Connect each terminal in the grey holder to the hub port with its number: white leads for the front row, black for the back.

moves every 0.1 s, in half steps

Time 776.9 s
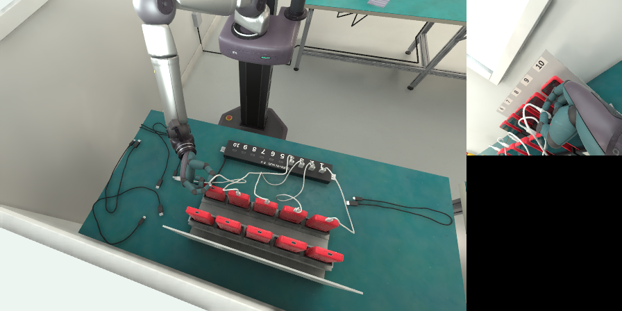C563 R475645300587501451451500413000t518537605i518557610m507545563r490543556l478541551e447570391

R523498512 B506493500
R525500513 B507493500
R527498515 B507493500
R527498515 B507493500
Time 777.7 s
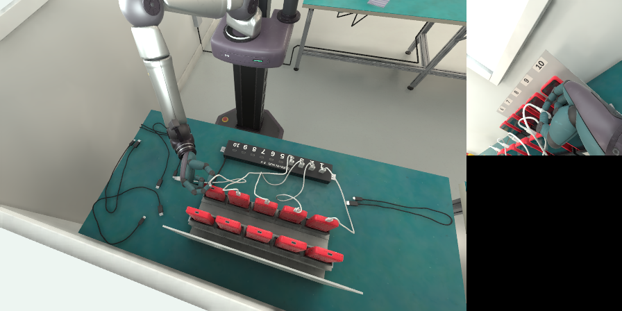C563 R475645300587501451451500413000t518537605i518557610m507545563r490543556l478541551e440569387

R531498515 B508491501
R531500515 B508491501
R531498515 B508491500
R531500515 B508492500
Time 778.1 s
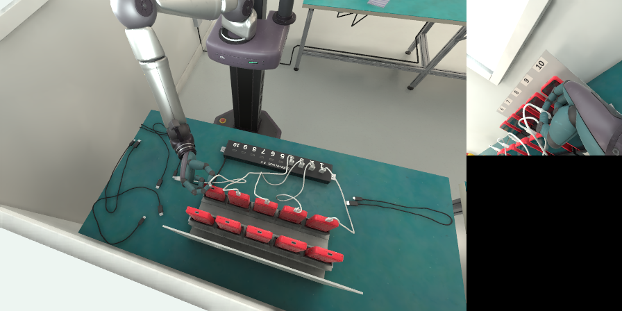C563 R475645300587501451451500413000t518537605i518557610m506545563r490543556l478541551e436568385

R529498514 B508492500
R528498516 B508492500
R529498514 B507492500
R529500514 B507493500
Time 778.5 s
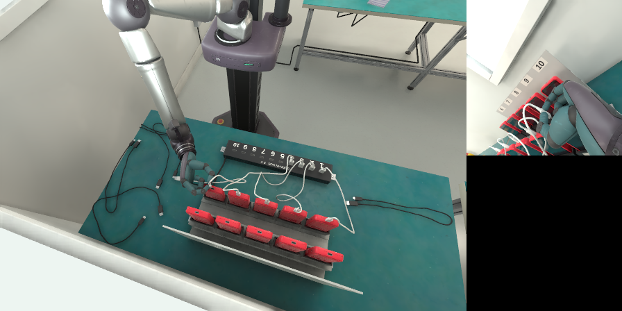C563 R475645300587501451451500413000t518537605i518557610m507545563r490543556l478541551e433567382

R528500516 B507493500
R528500513 B507493500
R526500512 B506493500
R524498511i505480485 B506494500
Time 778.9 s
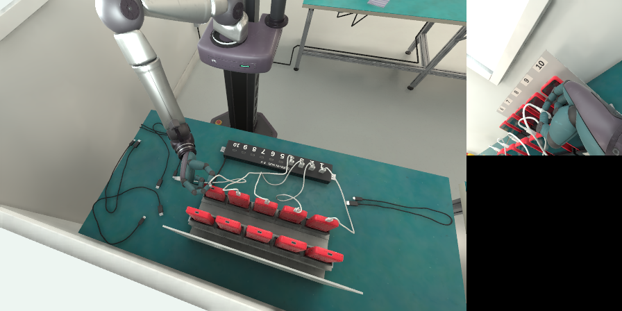C563 R475645300587501451451500413000t518537605i518557610m507545563r490543556l478541551e430567380

R524498511 B505494500
R523498509 B505495500
R522498511 B504495500
R518500509 B504496500
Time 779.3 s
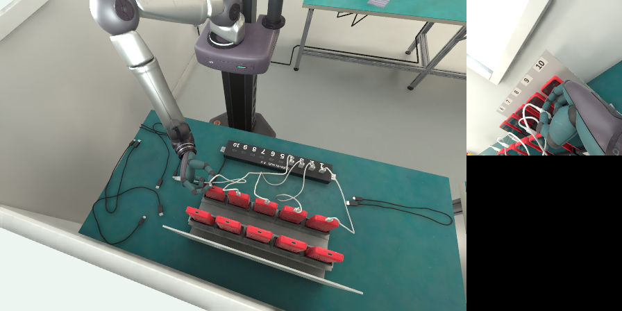C563 R475645300587501451451500413000t518537605i518556610m507545563r490543556l478541551e427567378

R517500507 B504496500
R515500506 B503497500
R515498506 B503497500
hold
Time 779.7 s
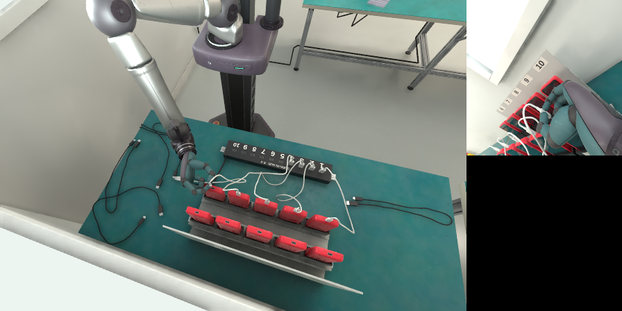C563 R475645300587501451451500413000t518537605i518556610m507545563r490543556l478541551e426567377

R512498504
hold
hold
hold
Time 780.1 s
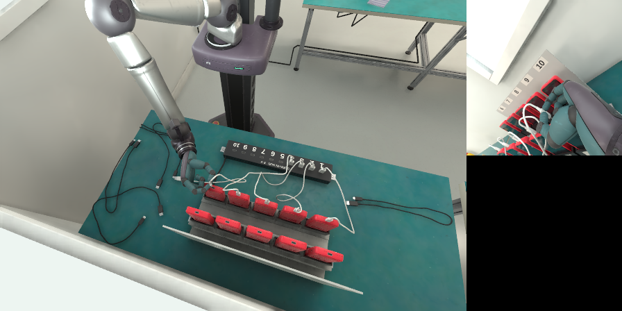C563 R475645300587501451451500413000t518537605i518556610m507545563r490543556l478541551e426567377

hold
R500498500500486500500
R501500498498470499500
R500500497498458499500
R501502498500452497500
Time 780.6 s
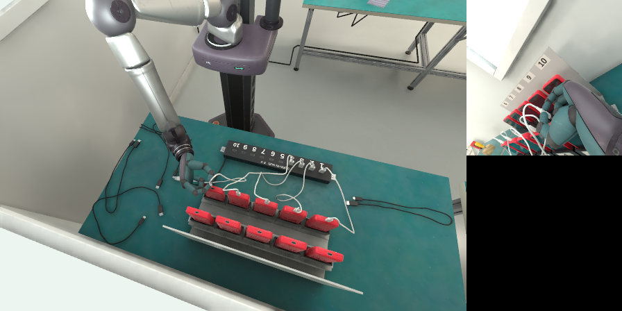C563 R475645300592501461461499408000t518537605i518556610m507545563r490543556l478541551e426567377

R501502498501450498500
R500504500501450498500
R497504500500452500500
R499504502500452500500
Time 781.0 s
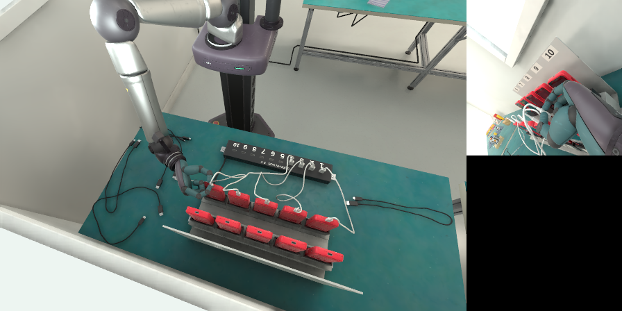C563 R476645301599500486486500401000t518537605i518556610m507545563r490543556l478541551e428570374

R499504502500452500500
R500504500501450498500
R500504500501450498500
R501506498501450498500
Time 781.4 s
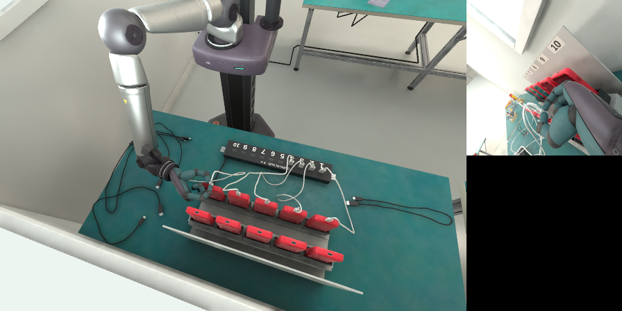C563 R476646302599500511511500401000t518537605i518556610m507545563r490543556l478541551e430575369

R502508501502452501500
R503510502502456501500
R503510502502468501500
hold
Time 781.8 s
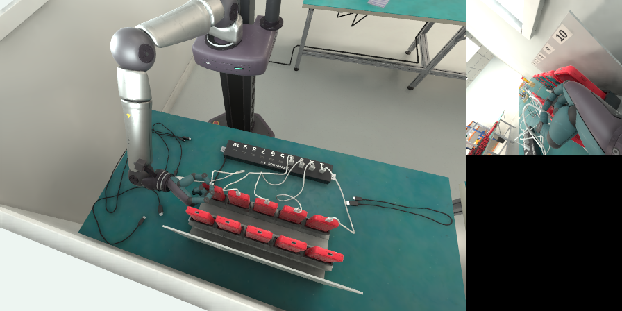C563 R476648302594500534534501406000t518537605i518556610m507545563r490543556l478541551e434583365

hold
hold
hold
hold
R498500499498496499500
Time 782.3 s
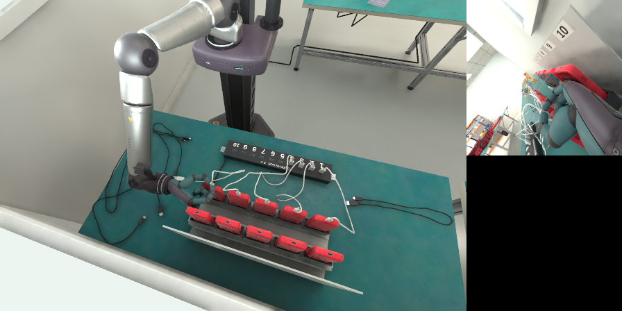C563 R476648302593500537537501407000t518537605i518556610m507545563r490543556l478541551e435585364

R497500498498494499500
R498502499
R499502502500496500500
hold
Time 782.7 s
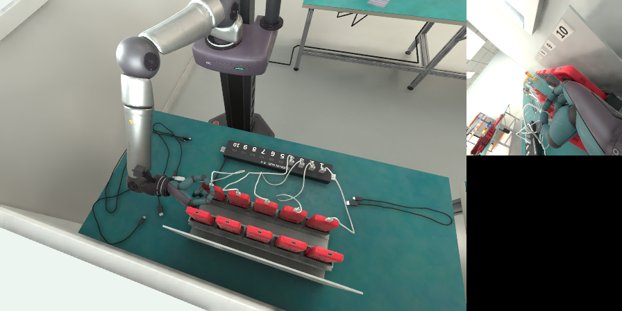C563 R476648302592499540540500408000t518537605i518556610m507545563r490543556l478541551e435586363

R499500502500498500500
R499500502
hold
hold
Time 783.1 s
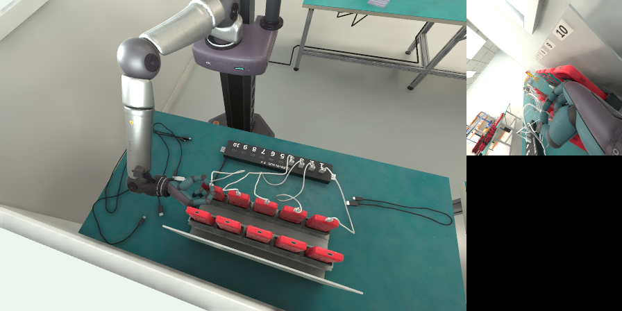C563 R476649302591499540540500409000t518537605i518556610m506545563r490543556l478541551e435587363

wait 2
R500500503
R500502503
R500504503
hold
R500506503
hold
R500506503
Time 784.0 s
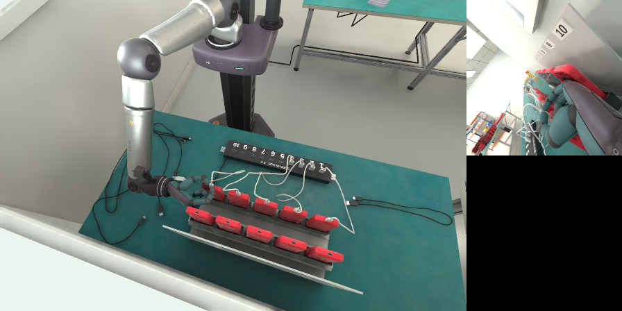C563 R476649302592499540540500408000t518537605i518556610m507545563r490543556l478541551e435587363

R500506503
hold
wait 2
R500500503
R500496503
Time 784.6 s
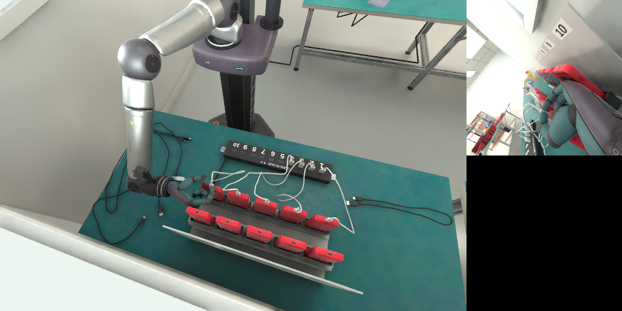C563 R476649302592500540540500408000t519537605i518556610m507545563r490543556l478541551e435588363

R500492503
R499490502
R498490503
hold
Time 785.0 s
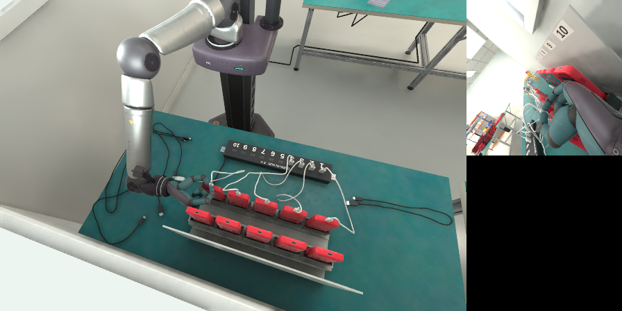C563 R475648302592499540540500408000t519537605i518556610m507545563r490543556l478541551e435587363

R496498505
R498502503
hold
R499504502
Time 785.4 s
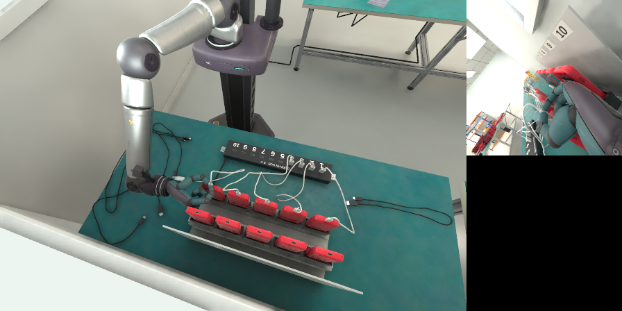C563 R475649302592499540540500408000t519537605i518556610m507545563r490543556l478541551e435587363

R499504502
R500504503
R500504503
hold
R500504503
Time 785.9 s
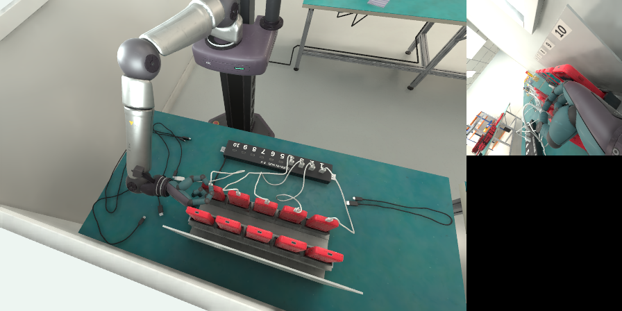C563 R475649302592499540540500408000t519537605i518556610m507545563r490543556l478541551e435587363

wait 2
R500500503
R500496503
R502494501
R502492501
hold
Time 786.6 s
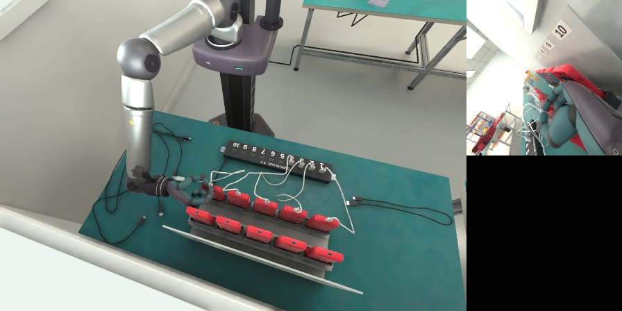C563 R475649302592499540540500408000t519537605i518556610m507545563r490543556l478541551e435587363

R502494501
R502498501
R502500501
R500504503t501516491i505480484
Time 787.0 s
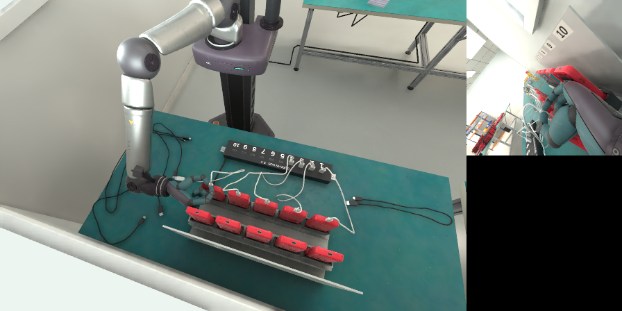C563 R475648302592499540540500408000t519537605i518556610m507545563r490543556l478541551e436587363

R500504503
R500506503
R500506503
hold
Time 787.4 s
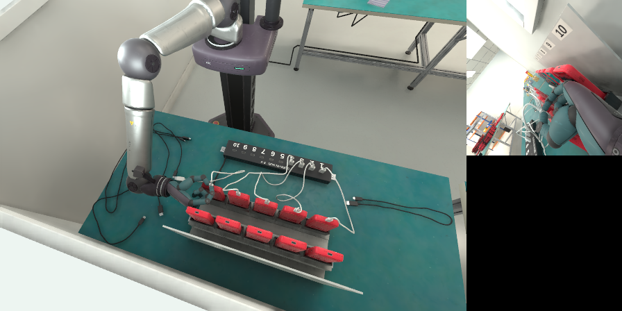C563 R475649302592499540540500408000t519537605i518556610m507545563r490543556l478541551e436587363

hold
hold
R499500502500508500500e488494509
R500496503500514500500
R498492503500514500500
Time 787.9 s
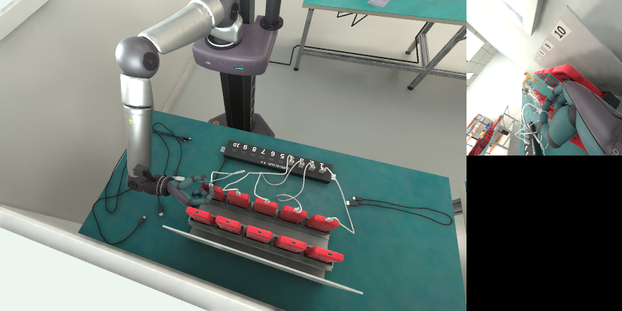C563 R475649302593500537537500407000t519537605i518556610m507545563r490543556l478541551e435587364

R500490503
hold
R499494502500502500500
R499498502
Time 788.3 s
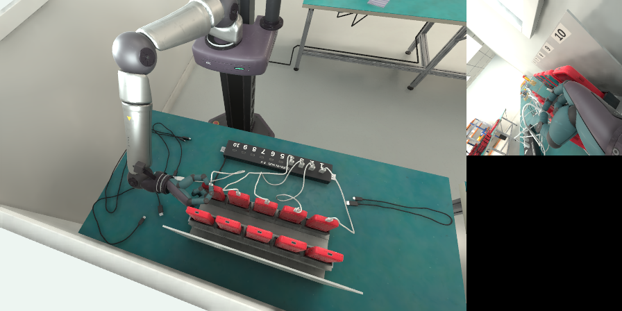C563 R475648302594499534534500406000t519537605i518556610m507545563r490543556l478541551e434584365

R499502502
R500504503
R500506503
R500506503
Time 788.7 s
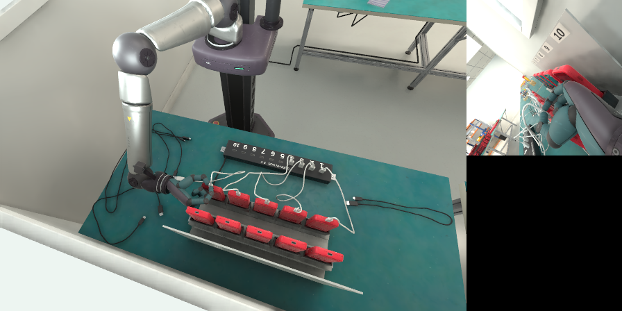C563 R475649302594499534534500406000t519537605i518556610m507545563r490543556l478541551e434585365

R500506503
hold
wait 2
R500500503500498500500
R500496503498496499500
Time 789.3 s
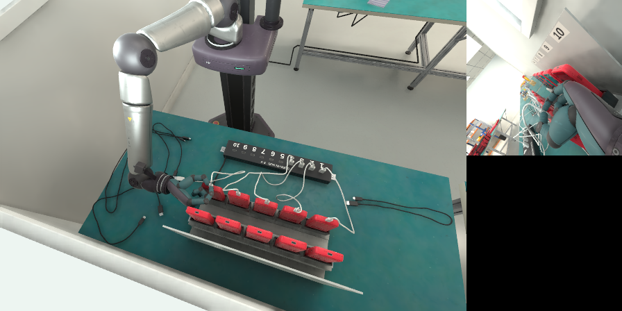C563 R475649302594499534534500406000t519537605i518556610m507545563r490543556l478541551e434585365

R500494503498492493500
R499492502495490486500
R499494502494488481500
R499496502494488481500
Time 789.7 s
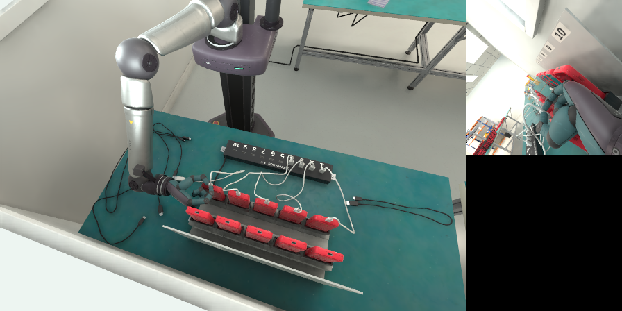C563 R475648302592496538538497408000t519537605i518556610m507545563r490543556l478541551e434589364

R500500503496492485500
R500502503497494490500
R500504503
R502504501
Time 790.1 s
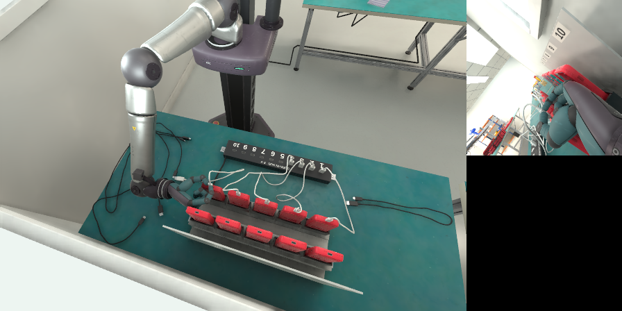C563 R475648302590490542541492409000t519537605i518556610m507545563r490543556l478541551e434594363

R500504503498494499500
R500504503500492500500
R498502503500502500500
R496502505502512501500
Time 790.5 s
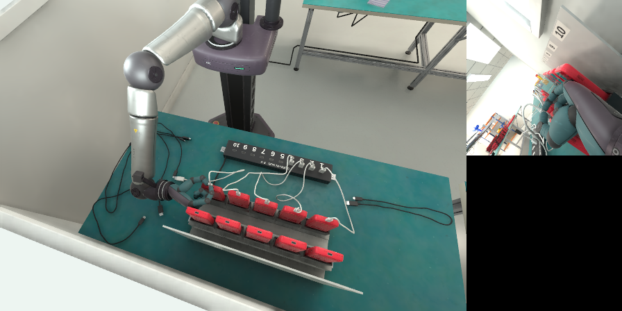C563 R475649302589490544544492410000t519537605i518556610m507545563r490543556l478541551e435596363

R495502504500512500500
R495502504502502501500
R496502502502496504500
R499502502501494508500
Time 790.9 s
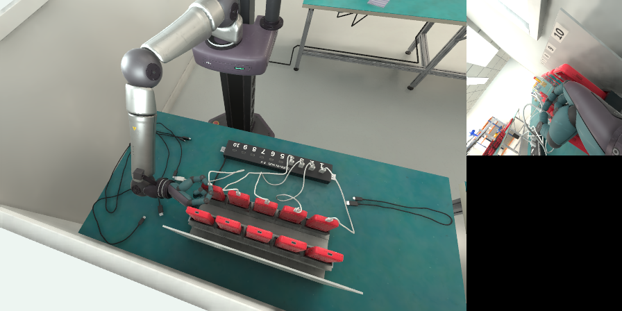C563 R475649302591490541541492409000t519537605i518556610m507545563r490543556l478541551e434594363

R499502502503492512500
R502502501504492515500
R502502501504502515500
R502502501504512515500t500516491i505479483
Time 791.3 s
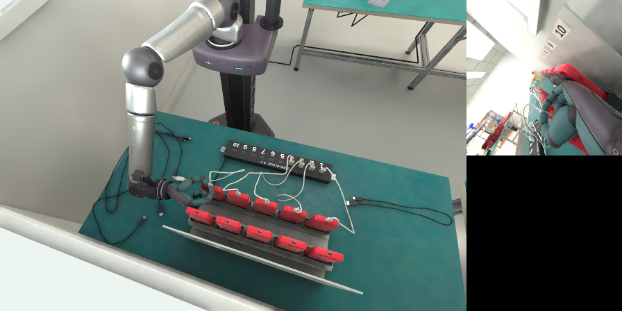C563 R475649302590495544544497410000t519537605i518556610m507545563r490543556l478541551e435592362

R500502503503512512500
R500502503504502508500e495486506
R500502503502496504500
hold
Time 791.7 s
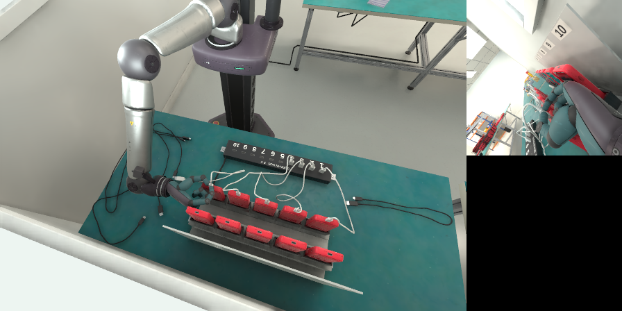C563 R475649302591499541541500409000t519537605i518556610m506545563r490543556l478541551e435588363

hold
hold
hold
R499502504493502502500
R499502504488502503500
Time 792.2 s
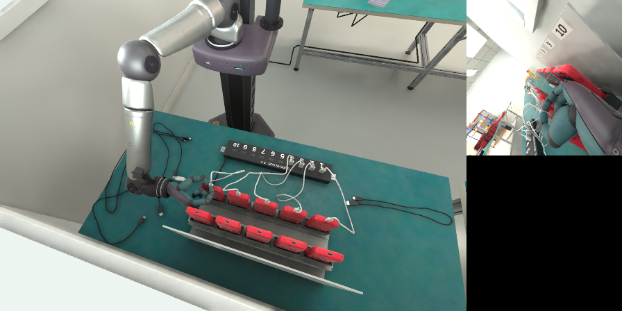C563 R475649302591500542542500409000t519537605i518556610m507545563r490543556l478541551e435589363

R499502504488496499500
R499504502493490492500
R499504502501490488500
R499504502508496489500
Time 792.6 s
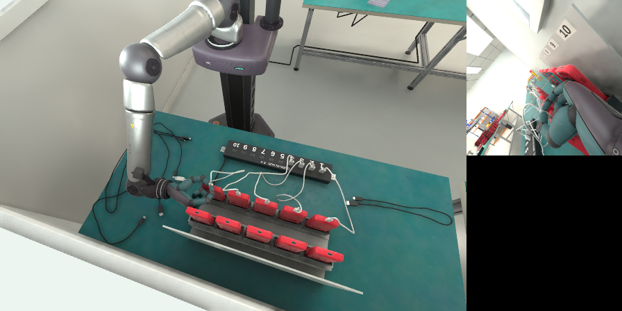C563 R475649302590500544544495411000t519537605i518556610m506545563r490543556l478541551e435591363

R499504502513508492500
R499504502515516496500
R500504500516520502500
R500504500514518508500
